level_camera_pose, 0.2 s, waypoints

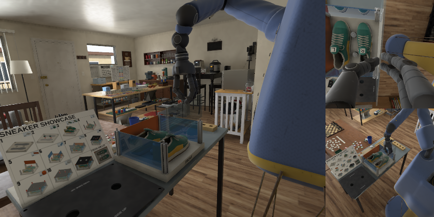R 102 150 811, 8 100 -2, 80 -8 -59, 0, tips 0 -10 176, 15 11 177, -15 10 177. Base. Camera 476, -1 23 97, 100 4 0
R525538453508600498580492441000t500500500i500500500m500500500 B500500500

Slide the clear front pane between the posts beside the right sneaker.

R524539453508600498581493441000t500521489i500483492m500484492
